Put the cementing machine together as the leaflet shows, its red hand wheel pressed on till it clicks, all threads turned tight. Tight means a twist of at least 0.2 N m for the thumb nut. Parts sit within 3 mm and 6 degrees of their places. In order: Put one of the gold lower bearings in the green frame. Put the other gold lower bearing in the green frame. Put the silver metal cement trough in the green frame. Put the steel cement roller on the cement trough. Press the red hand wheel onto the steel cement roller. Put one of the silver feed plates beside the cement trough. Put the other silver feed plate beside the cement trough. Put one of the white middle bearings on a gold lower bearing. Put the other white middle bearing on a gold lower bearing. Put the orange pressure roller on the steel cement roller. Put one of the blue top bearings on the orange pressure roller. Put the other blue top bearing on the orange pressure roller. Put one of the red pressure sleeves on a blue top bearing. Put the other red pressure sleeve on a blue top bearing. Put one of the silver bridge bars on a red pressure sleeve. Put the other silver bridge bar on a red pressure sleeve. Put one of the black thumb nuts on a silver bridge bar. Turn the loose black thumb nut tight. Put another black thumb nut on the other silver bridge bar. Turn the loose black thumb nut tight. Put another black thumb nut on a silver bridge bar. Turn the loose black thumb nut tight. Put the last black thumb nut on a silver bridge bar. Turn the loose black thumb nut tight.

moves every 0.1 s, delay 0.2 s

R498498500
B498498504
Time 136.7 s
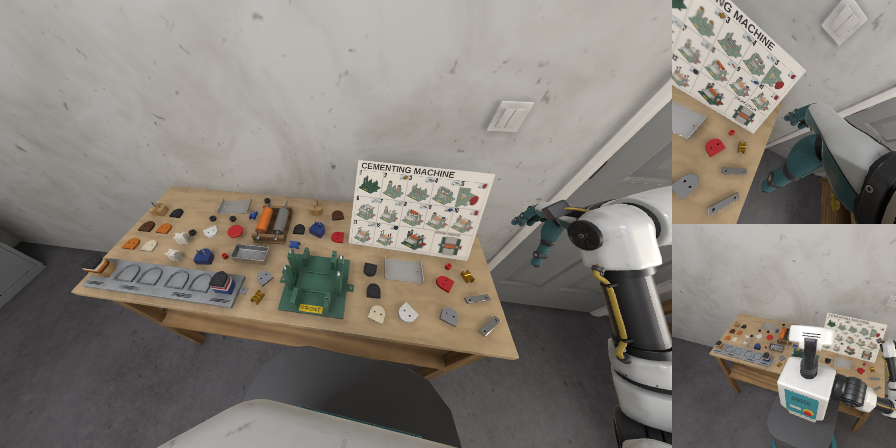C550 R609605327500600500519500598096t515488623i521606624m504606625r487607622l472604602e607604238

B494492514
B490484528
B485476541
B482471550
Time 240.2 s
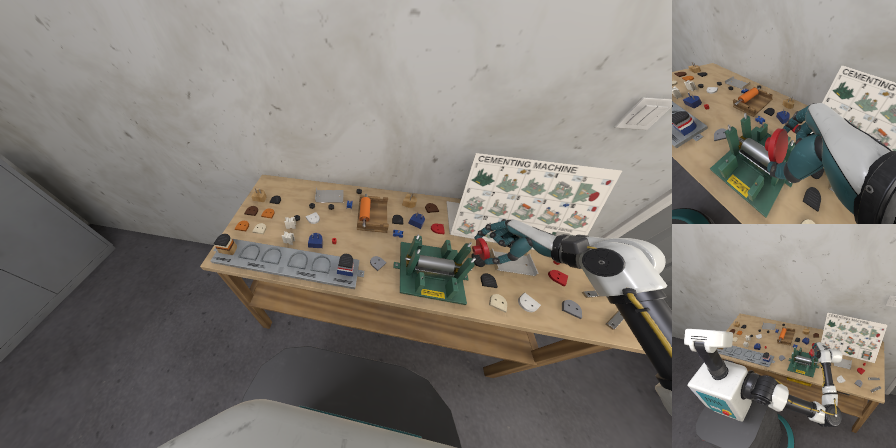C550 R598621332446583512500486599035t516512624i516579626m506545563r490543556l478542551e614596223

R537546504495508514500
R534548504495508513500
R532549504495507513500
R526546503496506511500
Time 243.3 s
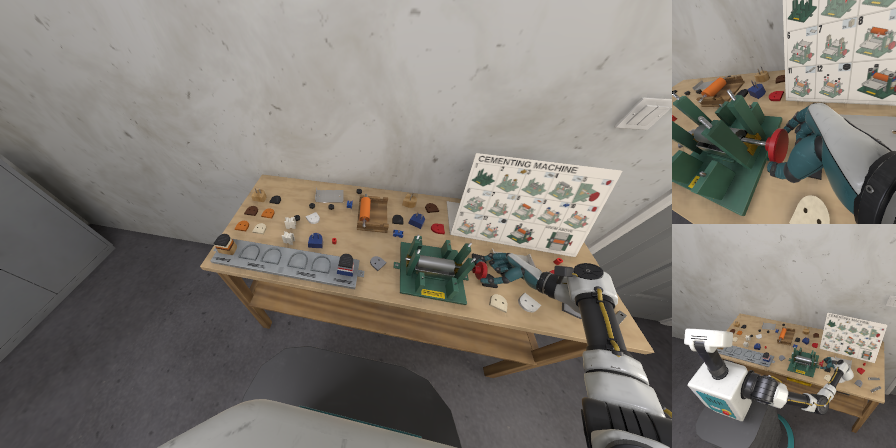C550 R613658336425564516521500598035t516512625i514579625m506545563r490543556l478542551e601610240

R493498500t500522496
R493498501
R494498500
hold
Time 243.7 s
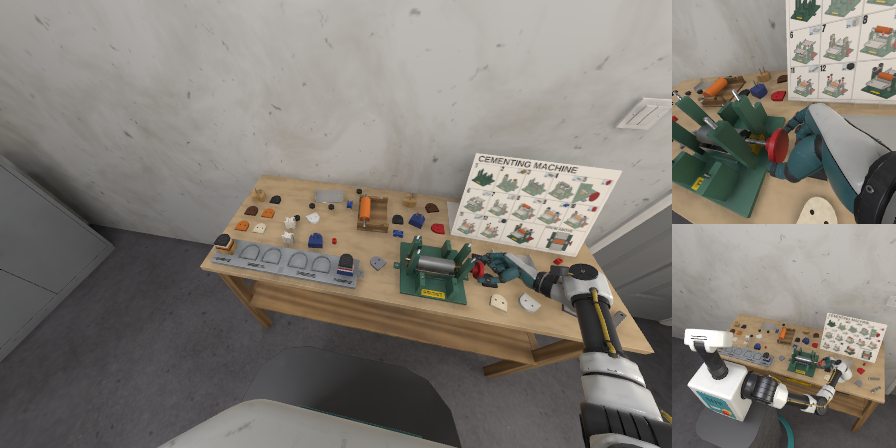C550 R611658337425564516521500598035t515513624i514579625m506545563r490543556l478542551e600611239

hold
hold
R498498500
R496498500
R494498501
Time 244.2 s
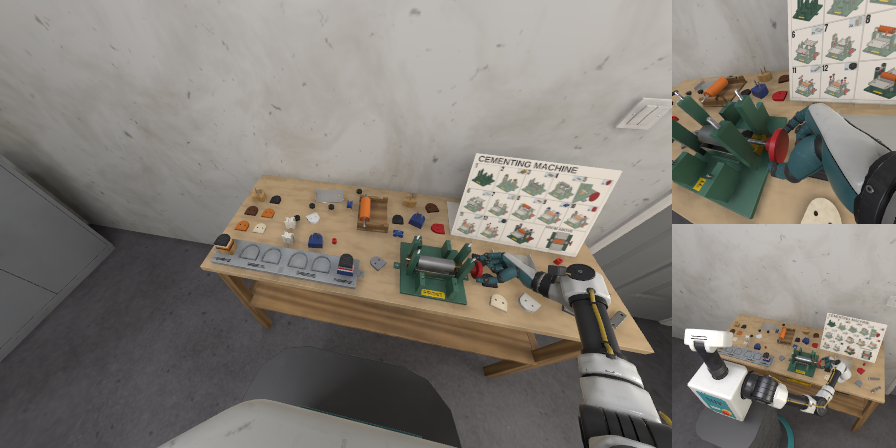C550 R611658337425564516521500598034t515513624i514579625m506545563r490543556l478542551e600611239

R493498500
R493498501
R493498501
R493498501
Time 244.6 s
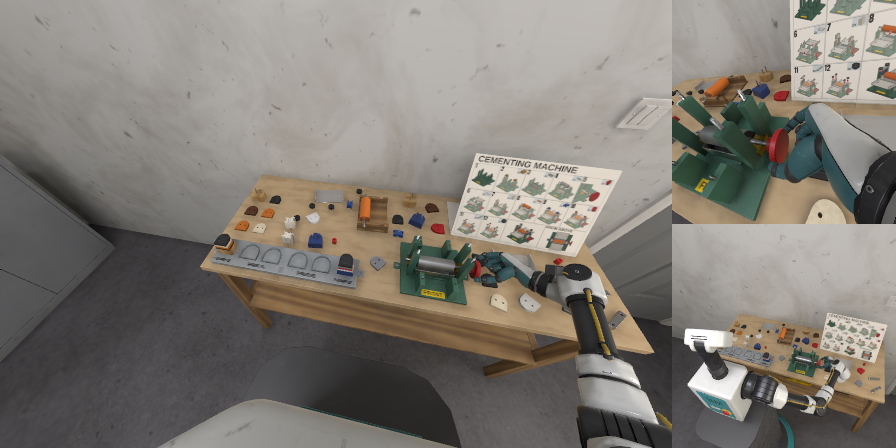C550 R609658337425565516521500598034t514513624i514579625m506545563r490543556l478542551e599612238

hold
hold
hold
R499498500
R502498499
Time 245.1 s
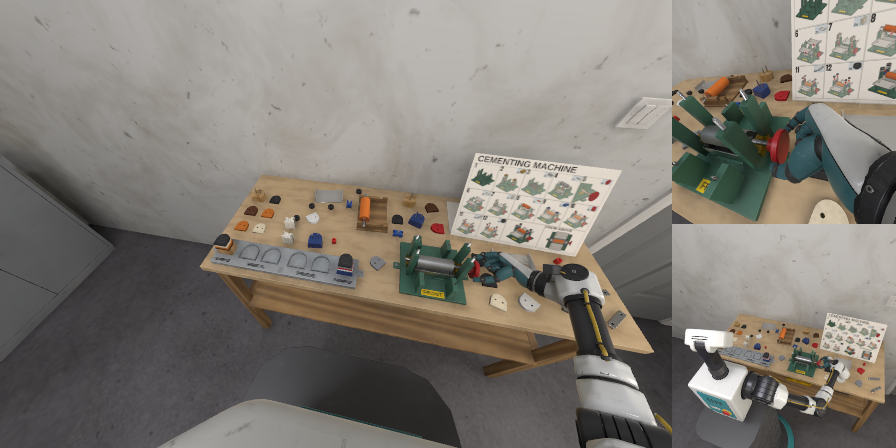C550 R608658337425565516521500598034t513513624i514579625m506545563r490543556l478542551e599612238

R504498499
R505498499
hold
R502498498
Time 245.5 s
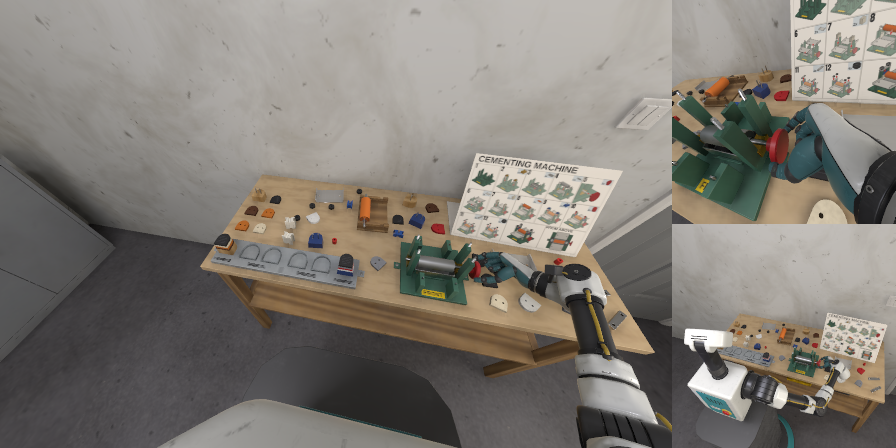C550 R610658337425564516521500598034t514513624i514579625m506545563r490543556l478542551e600611239

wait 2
R499497499
R498497499
hold
R498498499
